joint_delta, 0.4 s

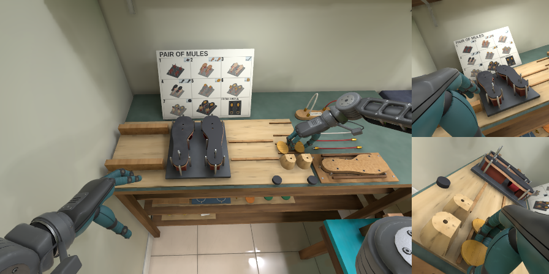R joints 69 115 -100 88 145 -59 -98, 256 -652 912, 1 1 -100, 71 70 2, 39, tips 15 20 124, 23 74 126, 6 75 125, -10 40 63. L joints 36 7 -28 120 50 -93 19, 437 -51 1107, -14 -39 -91, -70 69 -18, 96, tips 15 12 123, 21 -106 124, 4 -106 125, -13 -107 122. Torso joints 362. Head -46 50. Camera 213 -56 1522, 44 -46 -77, -72 -69 0

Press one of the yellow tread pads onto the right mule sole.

R481496578554459508597485t500507499i500497499m500496499r500500497 E501500
